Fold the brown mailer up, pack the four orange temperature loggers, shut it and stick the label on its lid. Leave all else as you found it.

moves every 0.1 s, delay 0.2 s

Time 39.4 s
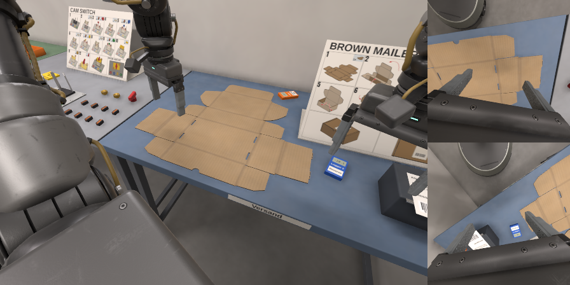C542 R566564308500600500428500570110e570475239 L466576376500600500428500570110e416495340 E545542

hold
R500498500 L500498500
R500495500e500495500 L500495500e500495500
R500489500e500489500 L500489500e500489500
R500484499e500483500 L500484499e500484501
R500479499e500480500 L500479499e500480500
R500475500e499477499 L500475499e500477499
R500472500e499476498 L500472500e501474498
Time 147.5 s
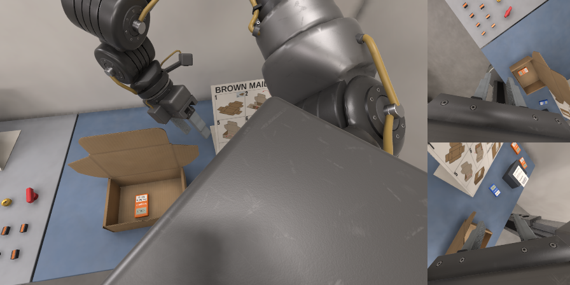C557 R491599326548586485568452445061e505509369 L389579268500600500560500580034e384494208 E448557

R493542553509519507500
R493542553510519508500
R493542555511519508500
R494540557513519508500
R493538560514519507500
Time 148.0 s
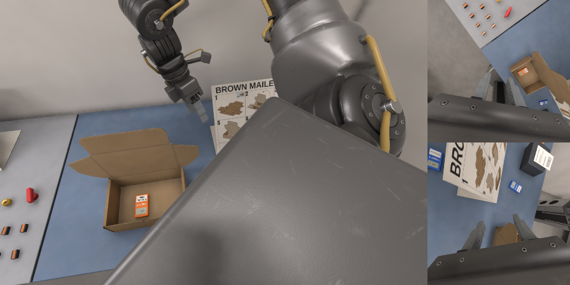C557 R488618353532593484551469420061e519523378 L389579268500600500560500580034e384494208 E448557

R491535562515518506500
R495532565517518504500
R506530566519518502500
R524526560517514500500e517523505
R542522548510507500500e536524506
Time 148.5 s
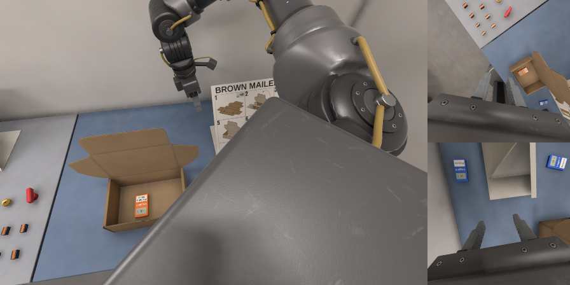C557 R485636384519598499524495403061e522534380 L389579268500600500560500580034e384494208 E448557

R556518535e553524505
R564515525502501500500e560519502
R567512517e558512497
R565509511e559511493 Le501500500
R563508509e557511490
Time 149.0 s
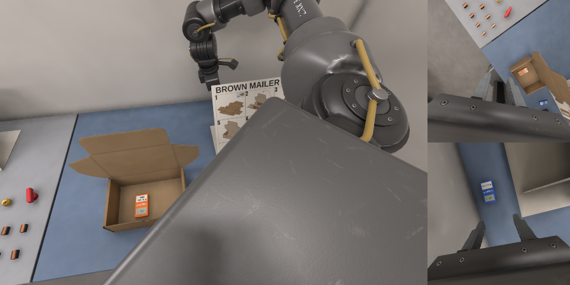C557 R508646404519598509514507401061e545545382 L389579268500600500560500580034e384494208 E448557

R564507510
R564508511
R565508513500500500500
R564507514
R564507515
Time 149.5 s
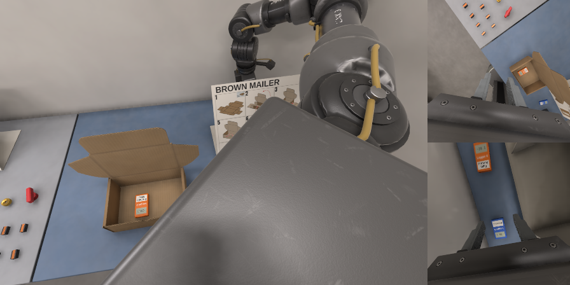C557 R541649410519598509514507401061e572548376 L389579268500600500560500580034e384493208 E448557

R563508515
R562508515
R548506512
R526502506
hold
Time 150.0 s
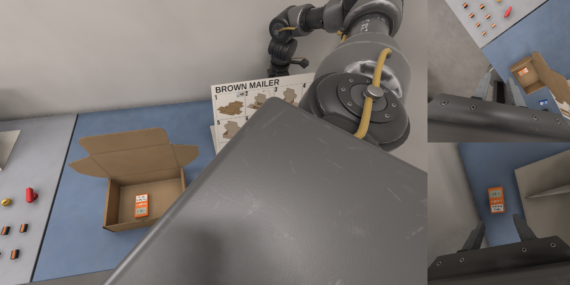C557 R570653418519598509514506401061e584551370 L389579268500600500560500580034e384493208 E448557

hold
hold
R499500500
hold
R501509500500503500500
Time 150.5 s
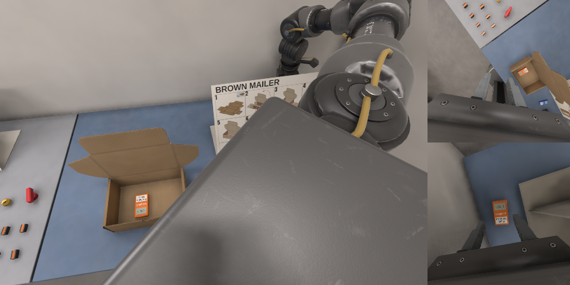C557 R576654419519598509514507401061e587551369 L389579268500600500560500580034e384493208 E448557

R502523501501508501500
R502534501501510501500e482513510 Le500500501
R502539500
R501534499500503500500
R500523500
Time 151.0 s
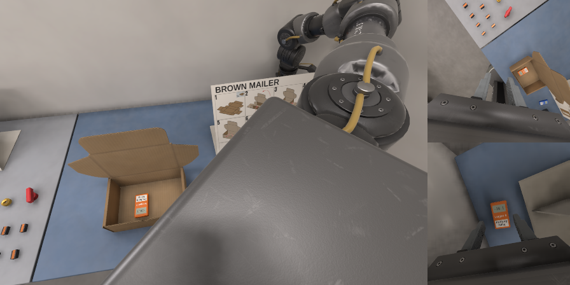C557 R577664420519598508504508400061e580556372 L389579268500600500560500580034e384494208 E448557

R500511500500500500477
R501504499
R500501499
hold
hold
